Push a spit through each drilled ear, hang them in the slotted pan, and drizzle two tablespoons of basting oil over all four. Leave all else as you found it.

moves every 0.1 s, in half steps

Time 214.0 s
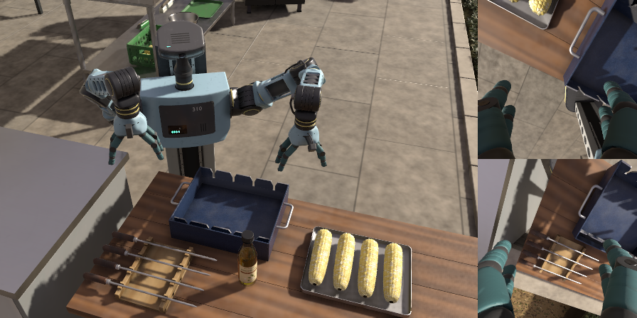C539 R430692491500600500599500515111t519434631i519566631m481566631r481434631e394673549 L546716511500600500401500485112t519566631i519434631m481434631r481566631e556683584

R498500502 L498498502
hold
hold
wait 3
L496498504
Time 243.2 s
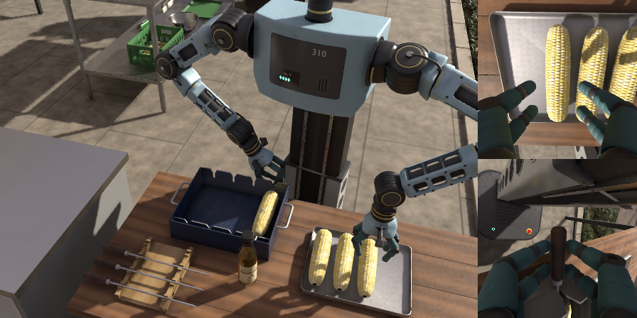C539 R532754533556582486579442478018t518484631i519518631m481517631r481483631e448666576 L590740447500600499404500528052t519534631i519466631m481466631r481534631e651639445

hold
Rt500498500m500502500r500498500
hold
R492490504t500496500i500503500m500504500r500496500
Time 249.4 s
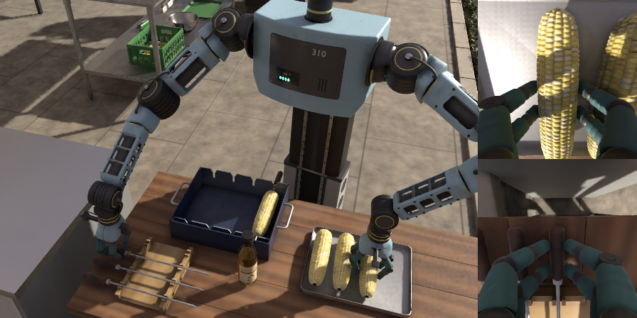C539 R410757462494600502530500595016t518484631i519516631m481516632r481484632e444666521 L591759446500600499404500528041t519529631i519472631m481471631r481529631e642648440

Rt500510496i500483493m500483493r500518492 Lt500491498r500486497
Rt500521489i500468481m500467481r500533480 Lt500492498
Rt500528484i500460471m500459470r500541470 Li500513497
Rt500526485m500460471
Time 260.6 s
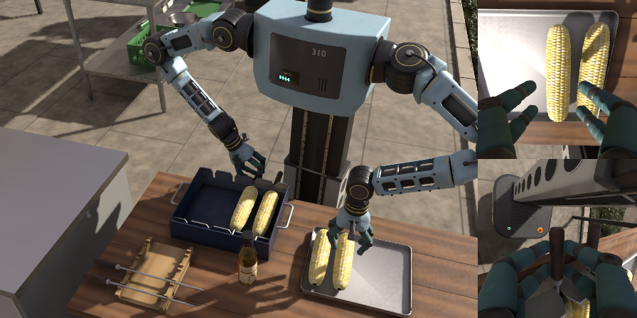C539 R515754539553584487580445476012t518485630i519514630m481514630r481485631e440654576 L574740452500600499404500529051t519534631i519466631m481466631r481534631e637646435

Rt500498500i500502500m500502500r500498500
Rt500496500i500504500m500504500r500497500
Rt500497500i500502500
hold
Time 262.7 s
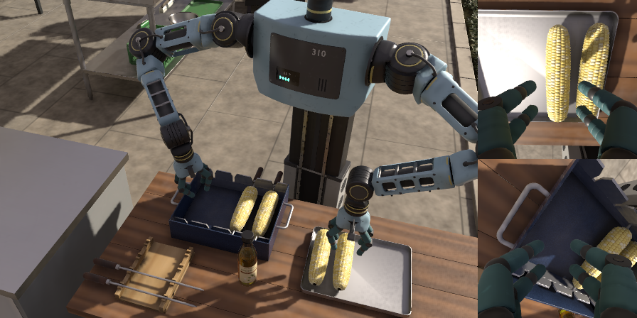C539 R465735502518598509590480538032t518476631i519524631m481524631r481476631e433649563 L574740452500600499404500529051t519534631i519466631m481466631r481534631e637646435

R378500396485446530500
R376502396483446528500
R376504398481446528500
R376506398479446528500
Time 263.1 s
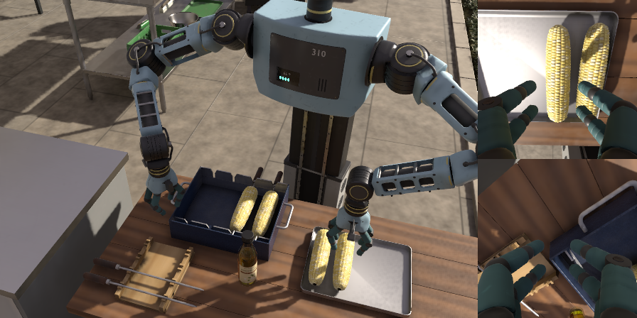C539 R443736484501600503575497566032t518476631i519524631m481524631r481476631e433653553 L574740452500600499404500529051t519534631i519466631m481466631r481534631e637646435

R376510398475446526500
R376512398474444523500
R376514400474444521500
R384512408476450522500
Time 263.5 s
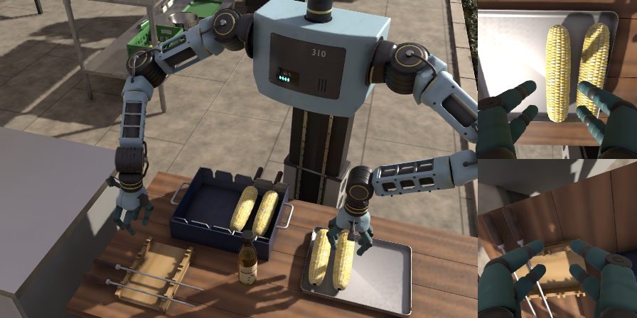C539 R422738467490599488550515586032t518476631i519524631m481524631r481476631e433656545 L574740452500600499404500529051t519534631i519466631m481466631r481534631e637646435

R402510422478458518500
R431508447484470514500
R463504471
hold
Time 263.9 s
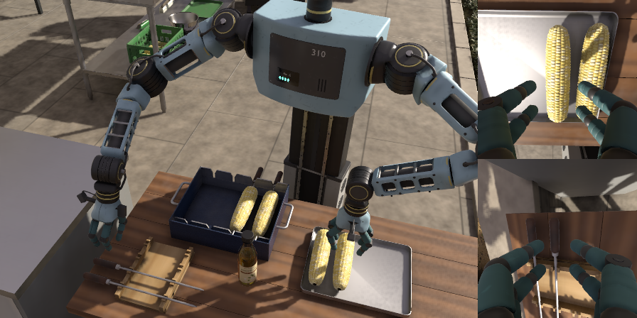C539 R408739455487596477530527592032t518476631i519524631m481524631r481476631e435658538 L574740452500600499404500529051t519534631i519466631m481466631r481534631e637646435

hold
hold
hold
hold
hold
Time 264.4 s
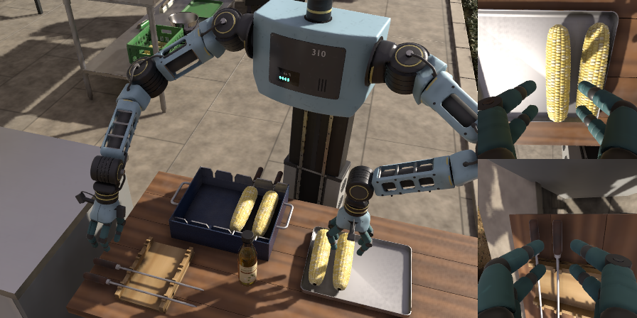C539 R408739455486596476529528592032t518476631i519524631m481524631r481476631e435658537 L574740452500600499404500529051t519534631i519466631m481466631r481534631e637646435

R500500502
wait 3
R498526494 L502530502e482510492
R494552486 L502560500
R494572482 L504580500
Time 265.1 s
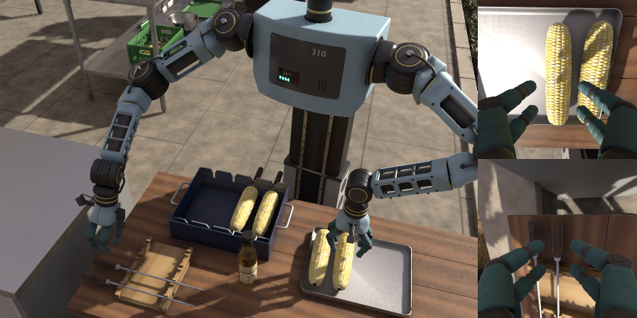C539 R407743454486596476529528592032t518476631i519524631m481524631r481476631e436660535 L574744452500600499404500529051t519534631i519466631m481466631r481534631e635647434

R494570480500498502500 L502576498
R496558484 L504562500
R498544488 L506546500
R500530494 L508532502
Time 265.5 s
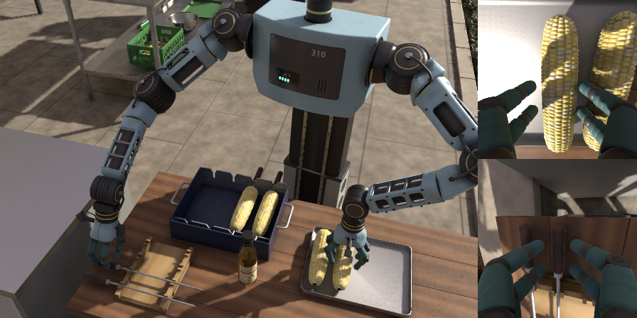C539 R406754451486596476528527592032t518476631i519524631m481524631r481476631e442665527 L574756452500600500404500529051t519534631i519466631m481466631r481534631e631653434

R500520496 L504522502
R500510498 L504514502500500500500
R502504500
hold
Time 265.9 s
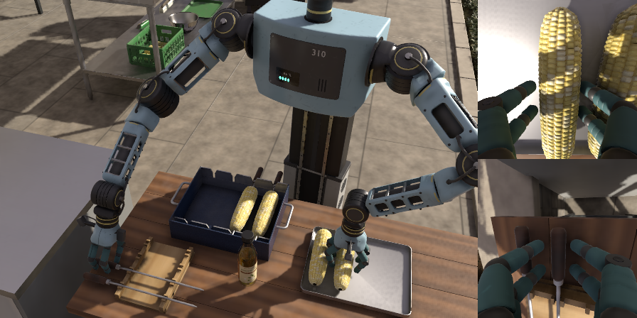C539 R406757450485596476528528592032t518476631i519524631m481524631r481476631e444666524 L575759452500600500404500529052t519534631i519466631m481466631r481534631e630654434

Rt500505500i500495500m500495500r500506500 L500500502t500495500i500505500m500505500r500495500
hold
Rt500505500i500495500m500495500 Lt500495500i500505500m500505500r500495500
Rt500505500i500495500m500495500r500506500 Lt500502500i500505500m500505500r500495500
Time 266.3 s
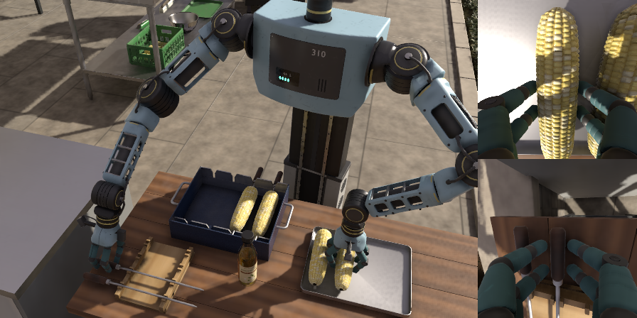C539 R406757450485596476528528592023t518481631i519520631m481520631r481481631e444666524 L575759452500600500404500529044t519530631i519470631m481469631r481530631e630654434

Rt500505500i500495500m500495500r500506500 Lt500499500i500501500m500501500r500499500
Rt500505500i500495500m500495500r500506500 Lt500496499i500506499m500506499r500494499
Rt500505500i500499500m500499500r500501500 Lt500491498i500511497m500511497r500488497
Rt500505498i500490496m500490496r500510496 Lt500490498i500515496m500515496r500484496
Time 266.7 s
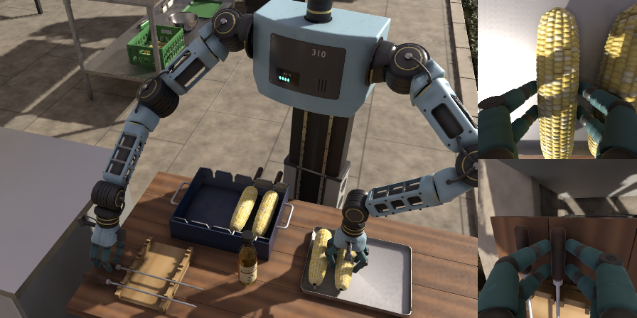C539 R406757450485596476528528592015t518486631i519517632m481517632r481485632e444666524 L575759452500600500404500529041t519528630i519472631m481471631r481529631e630654434

Rt500516492i500473487m500473487r500527486
Rt500525485i500460474m500461474r500539473 Lr500486497
Rt500527484i500459471m500459471r500541470
Rt500525485
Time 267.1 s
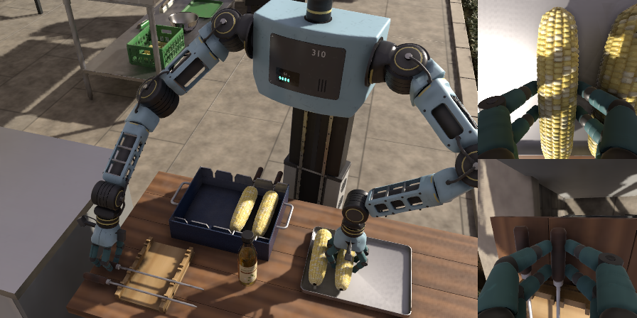C539 R406757450485596476528528592011t518488630i519515631m481515631r481487631e444666524 L575759452500600500404500529039t519527630i519472630m481472631r481528631e630654434

hold
Rr500539471
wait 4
R502496502
L502496502
hold
hold
hold
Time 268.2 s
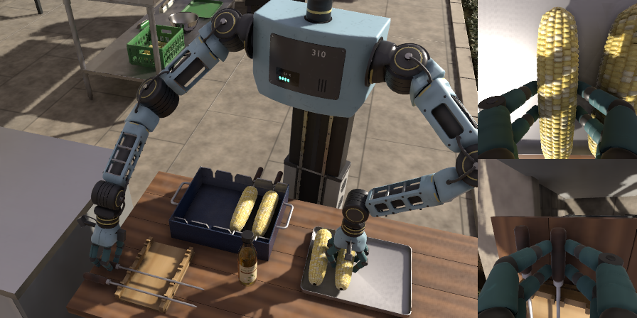C539 R406757450485596476528528592011t518488630i519515631m481515631r481487631e443666524 L575759452500600500404500529039t519527630i519472630m481472631r481528631e630654434

R502474504 L500474502
R502448504 L500448502
R502412508 L500412502
R508394518500502498500 L496390506500496500500e534448501
